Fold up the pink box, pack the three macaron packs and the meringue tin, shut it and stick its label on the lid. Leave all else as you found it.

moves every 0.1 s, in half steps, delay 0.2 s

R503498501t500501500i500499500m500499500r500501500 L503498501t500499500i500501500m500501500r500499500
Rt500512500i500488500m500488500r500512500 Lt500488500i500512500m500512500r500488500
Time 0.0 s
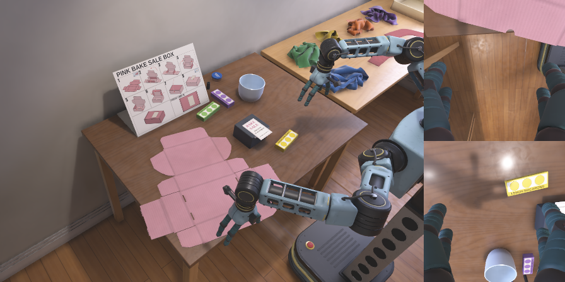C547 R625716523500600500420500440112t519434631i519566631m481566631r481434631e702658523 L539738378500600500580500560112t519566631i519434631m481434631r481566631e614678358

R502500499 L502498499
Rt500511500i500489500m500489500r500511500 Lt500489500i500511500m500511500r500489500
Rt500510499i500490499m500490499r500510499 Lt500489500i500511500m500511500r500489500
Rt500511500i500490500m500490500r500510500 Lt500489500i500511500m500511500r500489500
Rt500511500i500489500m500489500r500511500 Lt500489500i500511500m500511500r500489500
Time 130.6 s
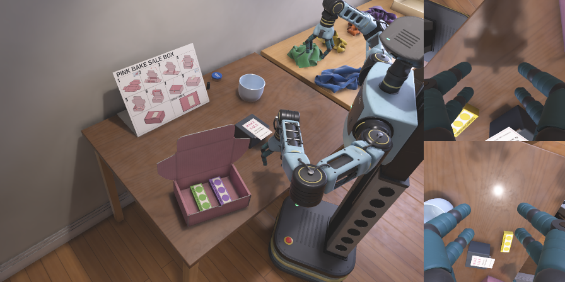C547 R636698580500600500584500445055t518464631i519536631m481536631r481465631e703678593 L584747461499600499400499509055t518536631i519465631m481464631r481536631e577682386

L597504638502552499500e460506679
L581506638503556498500
L566510638503562498500
L557512639503564498500
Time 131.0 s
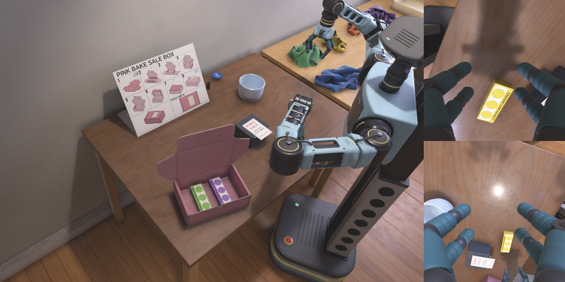C547 R636698580500600500584500445055t518464631i519536631m481536631r481465631e703678593 L600748483499600499408500538055t518536631i519465631m481464631r481536631e569684415

L545512616503554498500
L530508573
L514504534503516501500
L505500508503506501500
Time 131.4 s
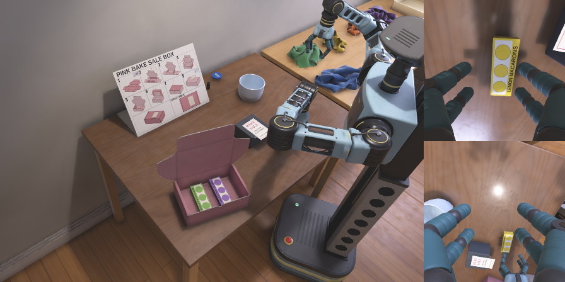C547 R636698581500600500584500445055t518464631i519536631m481536631r481465631e703678593 L608750503500600499423501564055t518536631i519465631m481464631r481536631e572686436

L503500501
hold
L500500500
L486500497500498500500
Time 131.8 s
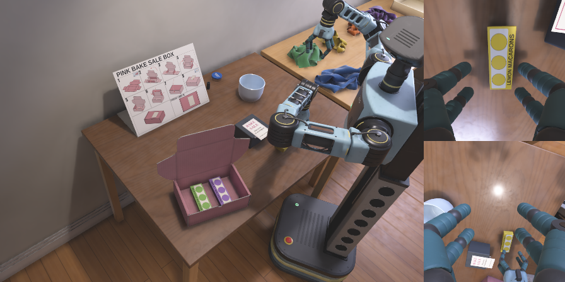C547 R636698580500600500584500445055t518464631i519536631m481536631r481465631e703678593 L609750504500600500425500566055t518536631i519465631m481464631r481536631e572686437

L473500495500496500500
L473500495
hold
hold
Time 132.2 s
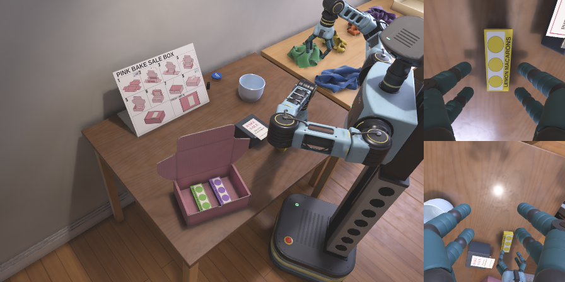C547 R636698580500600500584500445055t518464631i519536631m481536631r481465631e703678593 L605750504500600500424500565055t518536631i519465631m481464631r481536631e572686436

hold
hold
hold
hold
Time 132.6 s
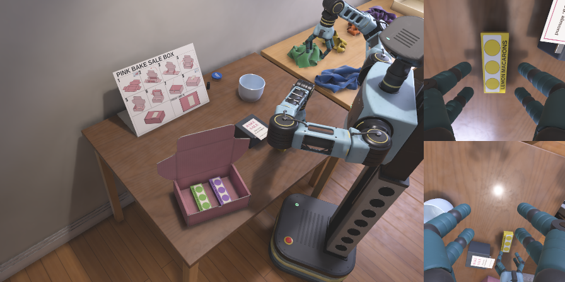C547 R636698580500600500584500445055t518464631i519536631m481536631r481465631e703678593 L605750504500600500424500565055t518536631i519465631m481464631r481536631e572686436

hold
L502498496
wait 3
L507522503
L510546508
L512562511
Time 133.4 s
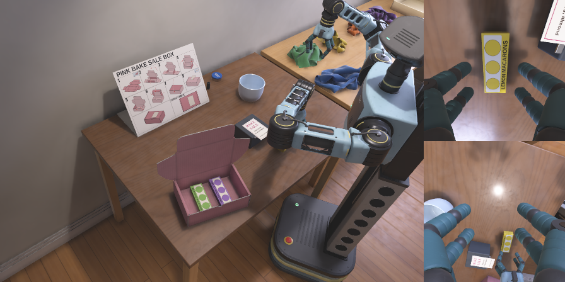C547 R636698580500600500584500445055t518464631i519536631m481536631r481465631e703678593 L605750504500600500424500565055t518536631i519465631m481464631r481536631e572686436

L511566510502498499500
L508564505e509528514
L506558501e506520510
L502548499e506516510
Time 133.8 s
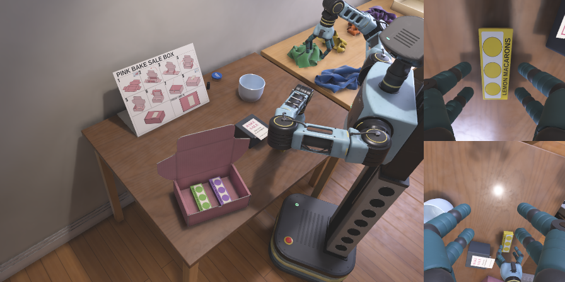C547 R636698580500600500584500445055t518464631i519536631m481536631r481465631e703678593 L606760506500600500423500564055t518536631i519465631m481464631r481536631e573692438

L501538497e505518504
L501524497
hold
hold
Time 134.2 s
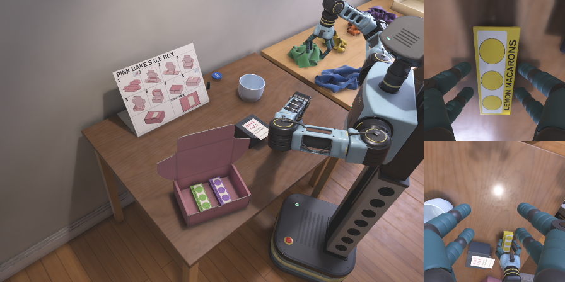C547 R636698580500600500584500445055t518464631i519536631m481536631r481465631e703678593 L607768506500600500423500564055t518536631i519465631m481464631r481536631e574694439

hold
hold
Lt500495500i500505500m500505500r500495500
hold
Lt500495500m500505500r500495500
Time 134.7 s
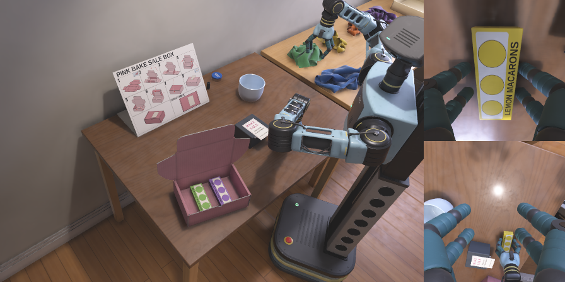C547 R636698580500600500584500445055t518464631i519536631m481536631r481465631e703678593 L607769506500600500423500564054t518535631i519465631m481465631r481535631e574695439

Lt500495500i500505500m500505500r500495500
Lt500495500i500505500m500505500r500495500
Lt500499500i500501500m500501500r500499500
Lt500497500i500506499m500506499r500494499
Li500507498m500507498r500493498
Li500507499
Lt500496499
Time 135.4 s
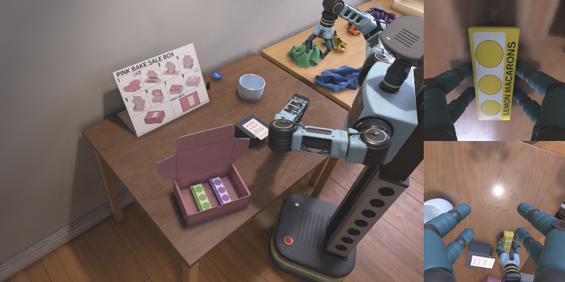C547 R636698580500600500584500445055t518464631i519536631m481536631r481465631e703678593 L607769506500600500423500564045t518530631i519469631m481469631r481530631e574695439

Lm500506499
hold
Lr500494499
hold
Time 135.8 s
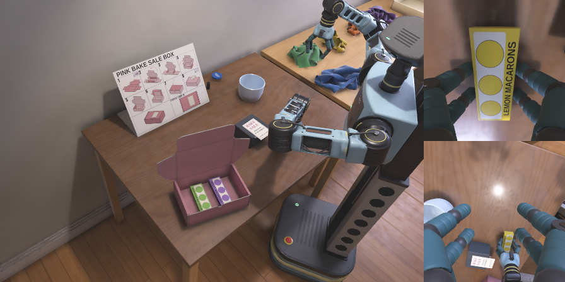C547 R636698580500600500584500445055t518464631i519536631m481536631r481465631e703678593 L607769506500600500423500564044t518530631i519470631m481470631r481530631e574695439

L502496499
L502486499
L501470497
L500446496
L497422492500498500500
L484402475500484500500
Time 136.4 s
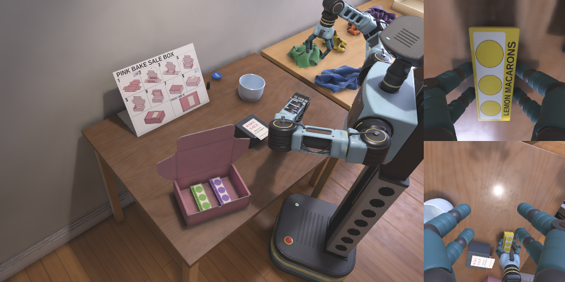C547 R636698580500600500584500445055t518464631i519536631m481536631r481465631e703678593 L607766506500600500423500564044t518530631i519470631m481470631r481530631e573693439

L469394451500466500500
L450394425500448500500
L440400405500440500500e483448390
L432412389498446501500
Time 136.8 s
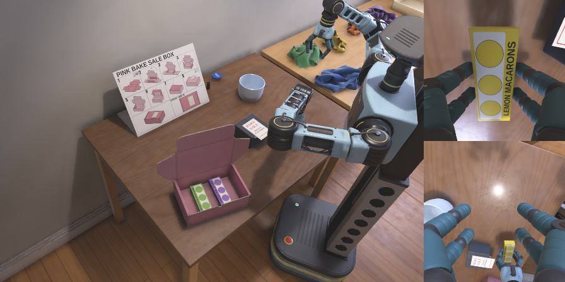C547 R636698580500600500584500445055t518464631i519536631m481536631r481465631e703678593 L603750502500600501416500555044t518530631i519470631m481470631r481530631e570685430

L430426379497458499500
L428440368497468499500
L427448362497472499500
L427454359498474501500
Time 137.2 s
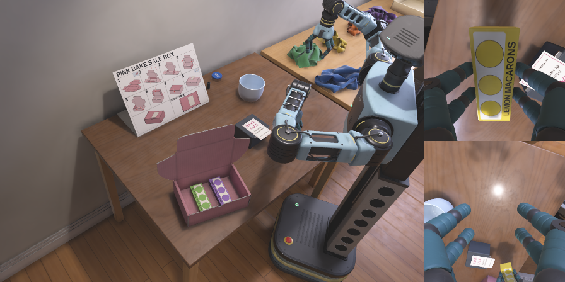C547 R636698580500600500584500445055t518464631i519536631m481536631r481465631e703677593 L592736484500600501404500529044t518530631i519470631m481470631r481530631e570679407

L429456358497474499500
L429456358497474499500
L426458357497474499500
L421460363498476501500
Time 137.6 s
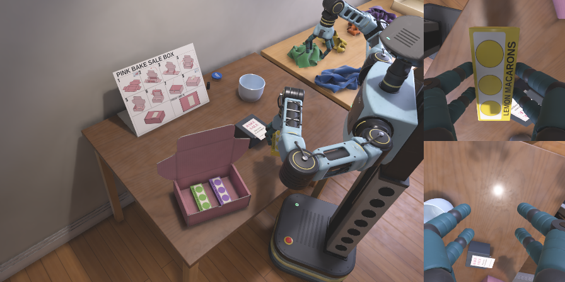C547 R636698580500600500584500445055t518464631i519536631m481536631r481465631e703677593 L579728462500600501401500514044t518530631i519470631m481470631r481530631e579678382

L413466373498478501500
L395484394498482501500
L380502415497484499500
L372526437497482499500e494502506
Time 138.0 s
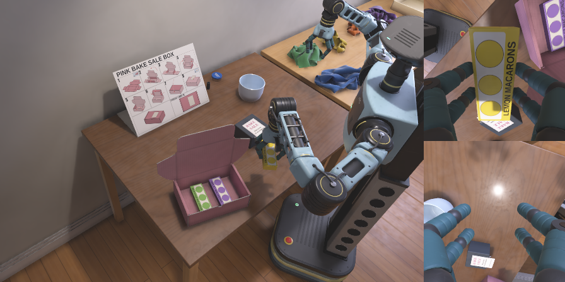C547 R636698580500600500584500445055t518464631i519536631m481536631r481465631e703677593 L565722440500600501400500501044t518530631i519470631m481470631r481530631e591678368

L374542450498478501500e480502520
L376552458499474503500
L377556459498472504500
L377558459498472504500
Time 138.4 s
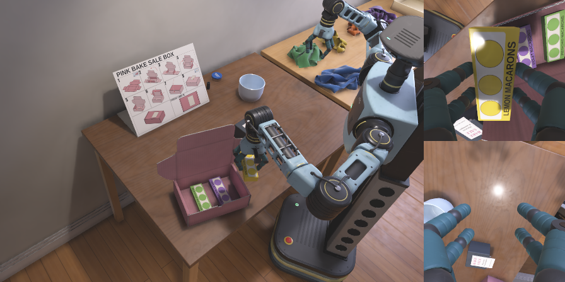C547 R636698580500600500584500445055t518464631i519536631m481536631r481465631e703678593 L544726431501600501401501490044t518530631i519470631m481470631r481530631e589679370

L376558460498472504500
L377558462499472503500
L384556462499472503500
L419540473499480503500
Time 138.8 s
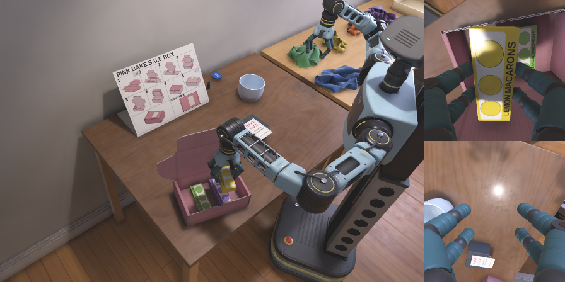C547 R636698580500600500584500445055t518464631i519536631m481536631r481465631e703678593 L524735425501600501403501474044t518530631i519470631m481470631r481530631e582681378

L456522483
hold
hold
hold
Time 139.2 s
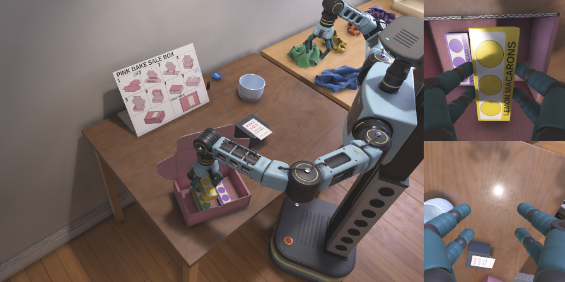C547 R636698580500600500584500445055t518464631i519536631m481536631r481465631e703678593 L511741421501600501407501464044t518530631i519470631m481470631r481530631e578683384

L502500499498500501500
L501514502
L500538504
L500560507e491516515
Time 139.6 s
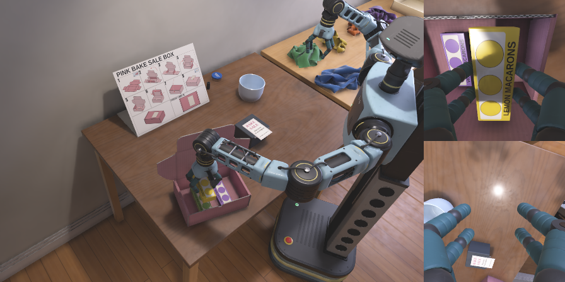C547 R636698580500600500584500445055t518464631i519536631m481536631r481465631e703678593 L510742421500600500407500464044t518530631i519470631m481470631r481530631e578683384

L498570508e492518517
L497572507
L498570508
L500560507
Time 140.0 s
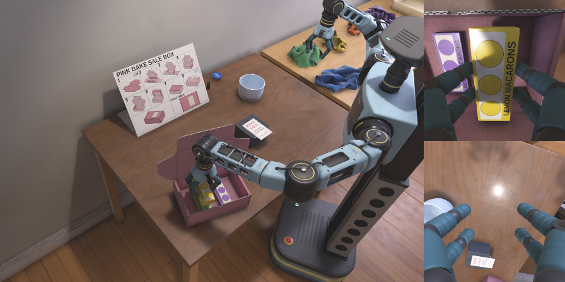C547 R636698580500600500584500445055t518464631i519536631m481536631r481465631e703678593 L510751422500600500407500464044t518530631i519470631m481470631r481530631e577686387

L500544504
L500526504
hold
hold
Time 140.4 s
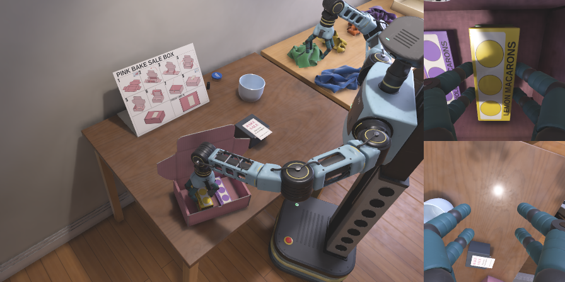C547 R636698580500600500584500445055t518464631i519536631m481536631r481465631e703678593 L509761423500600500407500464044t518530631i519470631m481470631r481530631e576689389

L502500499
hold
hold
R490524532499526503500 Lt500498500i500503500m500503500r500497500
R480548565499552506500 Lt500501500i500501500m500499500r500499500
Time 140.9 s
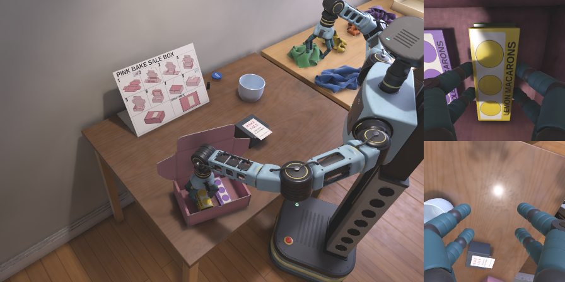C547 R636698580500600500584500445055t518464631i519536631m481536631r481465631e703678593 L509762424500600500407500464044t518530631i519470631m481470631r481530631e576690389

R470568590500572507500 Lt500502500i500498500m500498500r500502500
R469574600501580509500 L503496501t500504500i500496500m500496500r500504500
R468576603501582509500 L502484499t500504500i500495500m500496500r500505500
R468576603501582509500 L502466499t500504500
